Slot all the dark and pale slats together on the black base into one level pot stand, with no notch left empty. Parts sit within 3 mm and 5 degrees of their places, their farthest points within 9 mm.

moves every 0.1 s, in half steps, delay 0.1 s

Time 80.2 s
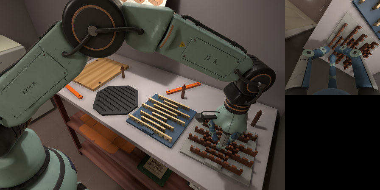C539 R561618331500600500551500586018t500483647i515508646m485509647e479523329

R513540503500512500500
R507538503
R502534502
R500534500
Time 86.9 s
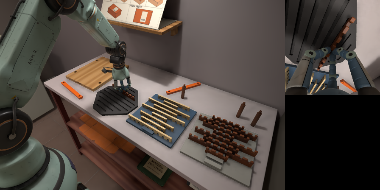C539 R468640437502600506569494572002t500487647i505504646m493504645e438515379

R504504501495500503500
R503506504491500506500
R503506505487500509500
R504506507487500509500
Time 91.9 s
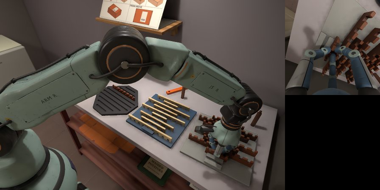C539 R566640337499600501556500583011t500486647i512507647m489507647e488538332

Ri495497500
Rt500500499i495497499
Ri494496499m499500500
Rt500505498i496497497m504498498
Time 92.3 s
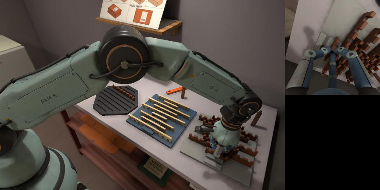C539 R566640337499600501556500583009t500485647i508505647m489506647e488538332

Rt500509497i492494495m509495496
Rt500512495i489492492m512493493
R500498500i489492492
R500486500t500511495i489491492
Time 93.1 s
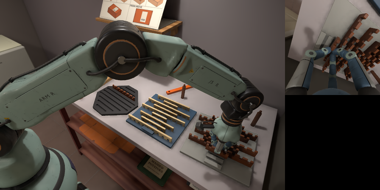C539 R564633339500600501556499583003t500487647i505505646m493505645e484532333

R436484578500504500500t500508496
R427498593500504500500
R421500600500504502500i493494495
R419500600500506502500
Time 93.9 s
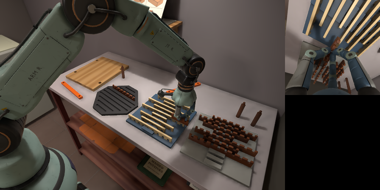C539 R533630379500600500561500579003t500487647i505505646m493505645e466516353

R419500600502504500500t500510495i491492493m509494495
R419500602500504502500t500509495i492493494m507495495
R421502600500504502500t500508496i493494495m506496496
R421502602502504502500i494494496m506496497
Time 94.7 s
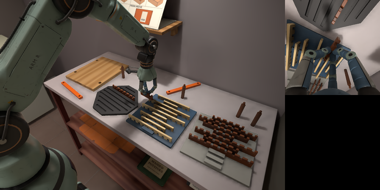C539 R497631423500600500567500574003t500488647i505505646m493505645e449516372

R426504595502504502500t500508496i493493495m506495496
R436512585i494494495
R448522566500502500500i492493495m507495496
R468528541500502500500i494494495m506496496
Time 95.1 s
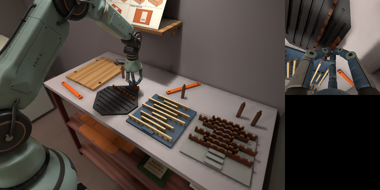C539 R482632443499600500569500573003t500488647i505505646m493505645e443521382

R484530522i494494496
R495520507
hold
hold
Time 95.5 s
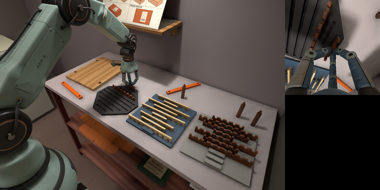C539 R478637447500600500569500572003t500488647i505505646m493505645e443524385

R495506495510498498500
R492512491518496496500
R494510493
R500510498504498499500
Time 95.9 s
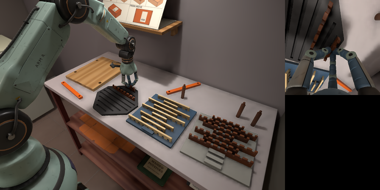C539 R477639446501600508568494573003t500488647i505505646m493505645e442521382

R500508500
R498504498
R499502496498500502500
R502504498496500503500
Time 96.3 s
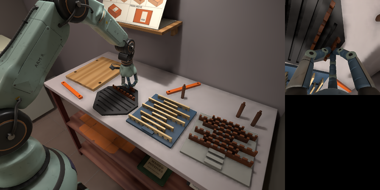C539 R477640446501600509567493574003t500488647i505505646m493505645e443522383

R505506503493502504500
R506506507489502506500
R504506507487500507500
R503506505487500505500
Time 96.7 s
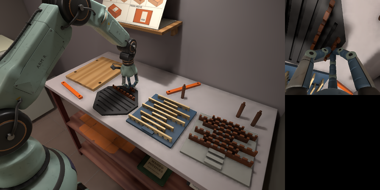C539 R478641446498600503568499573003t500488647i505506646m493505645e444525385

hold
hold
Rt500509496i493493495m507495496
Rt500508496i494494496m506495497
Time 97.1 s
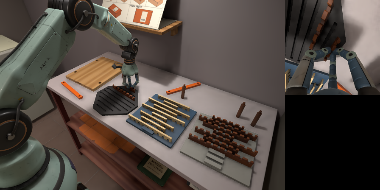C539 R478642447496600498568505573003t500488647i505506646m493506645e445528387

Rt500506497i495496497m504497497
Rt500502499i498498499m502499499
R500500500t500499500i501500500m499501500
Rt500497500i503501500m497501500
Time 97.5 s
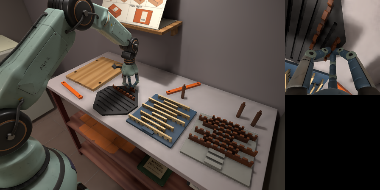C539 R478642447496600498568505573004t500487647i506506646m493506645e445528387

R500498500t500495500i505502500m496502500
R500488500t500495500i509504500m495502501
R504474497t500497500i507502500
R515466483500498500500t500501500m497501501
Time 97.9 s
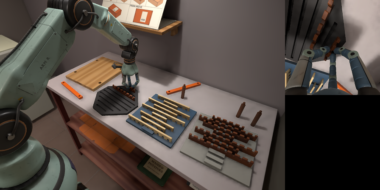C539 R478640447496600498568505573015t500482647i512509646m488508646e444527386

R528466466t500501500m498500501
R546476446500498500500t500501500
R563490428500496500500m499500500
R574498413500496500500
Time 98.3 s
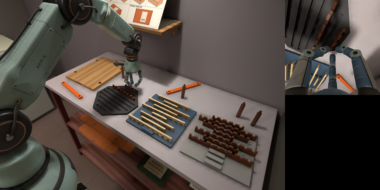C539 R486634438496600498567504574018t500482647i515509646m486508647e448521379

R581498408500496500500
R581498408500496498500
R579498408500496498500
R581498406500496498500
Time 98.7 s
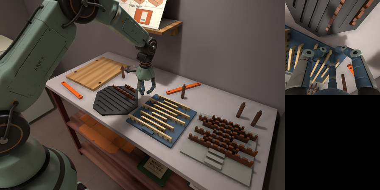C539 R501634420496600498565504576018t500483647i515509646m486508646e454519372

R579498408500496498500
R583498405502496498500
R581498408
R581498408500496498500
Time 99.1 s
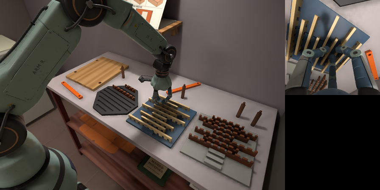C539 R521633397497600500562502578018t500483647i515509646m486508646e464519359

R581498408
R581498408500496498500
R581498408500496498500
R581498406500496498500
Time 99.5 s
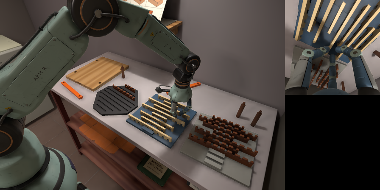C539 R539633377498600500560501580018t500483647i515509646m486508646e473523350

R581498406500496498500
R581498408502496498500
R580500410502496498500
R571506418
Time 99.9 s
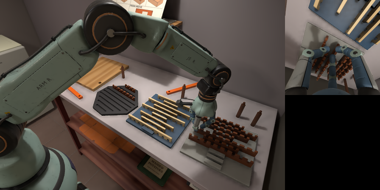C539 R555632359499600501558500582018t500483647i515509646m486508646e480529342

R559514431500498498500
R541514453500498498500
R525508472
R512504487
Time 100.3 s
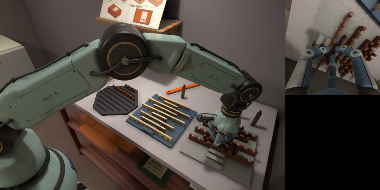C539 R568634344499600501556499583018t500483647i515509646m486508646e488539334

R504502497
hold
hold
R500508502
R500518502
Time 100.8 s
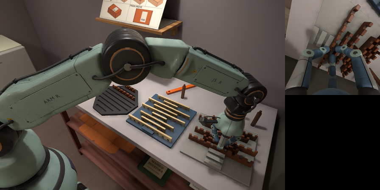C539 R569635342500600501556499583018t500483647i515509646m486508646e489540334

R500524500
R500522500t500506500i496497500m504498500
R500516500
Rt500506500m504498500
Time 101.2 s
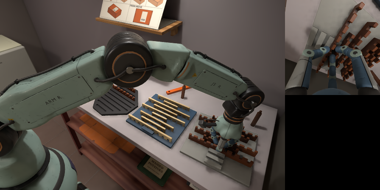C539 R569639342500600501556499583016t500484647i514508646m486508646e490543334

Rt500500499m504497500
Rt500500499i501500500m504497500
Rm505496500
Rm505496500
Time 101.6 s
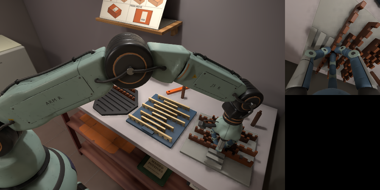C539 R569640342500600501556499583010t500486647i512507647m491506647e490543334

Rt500504498i496498498m504497497
Rt500508496i491495495m507495494
R500498500t500511494i487493493m510492491
R500488500i491494495m509492493
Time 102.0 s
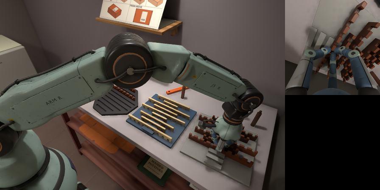C539 R569640342500600501556499583004t500487646i508506645m495505646e490543334

R496472503i494494496m508492494
R484458513t500509496
R469450527m507492494
R448464545500502500500
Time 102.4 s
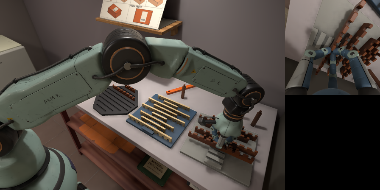C539 R567633344500600501556499583003t500487646i507505644m495505645e486536335

R427484562500504500500
R411496575500504502500m506491495
R405500583500504502500
R405500583500504500500
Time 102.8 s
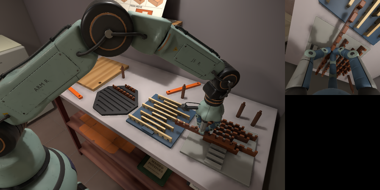C539 R553630356500600501558499582003t500487646i507505644m495505645e478525341

R405500583500504500500i492495496m509493494
R404500581500504502500
R405502583500506502500
R403502583500506502500
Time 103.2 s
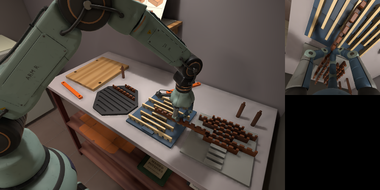C539 R529630377500600501561499579003t500487646i507505645m495505645e463513351

R405502583500504502500
R405500583500504502500
R403500583500504502500
R405502583502504502500
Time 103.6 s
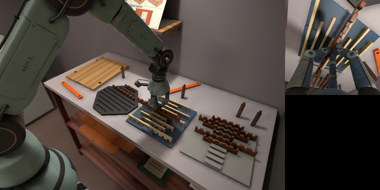C539 R508630395500600500564500577003t500487646i507505645m495505645e453509359

R405502585502504502500
R405500583500504502500
R405500585500504500500
R407500582500506500500
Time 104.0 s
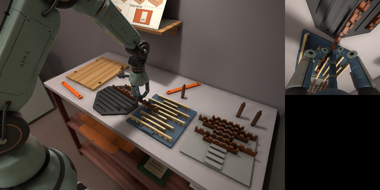C539 R489631411500600501566500575003t500487646i507505645m495505645e446508365

R408504578
R420512569502504502500
R438524556
R464530532
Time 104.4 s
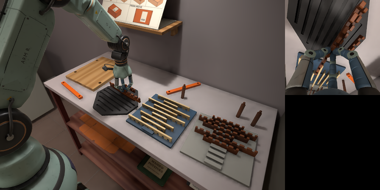C539 R470632428500600501569500573003t500487646i507505645m495505645e437509373

R483528516
R493518506500502502500
hold
R500500500
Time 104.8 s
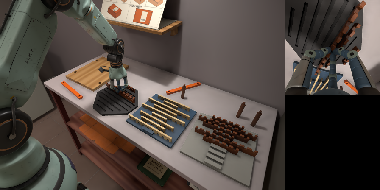C539 R464638433499600501570500572003t500487646i507505645m495505645e437513377

hold
R500500500502498500500
R498506498508498498500
R495512497512500498500
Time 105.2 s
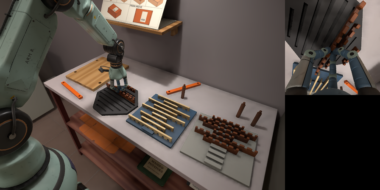C539 R464638433500600503569498572003t500487646i507505645m495505645e437512377

R497512496510500498500
R500508498
R498506498
R497504496
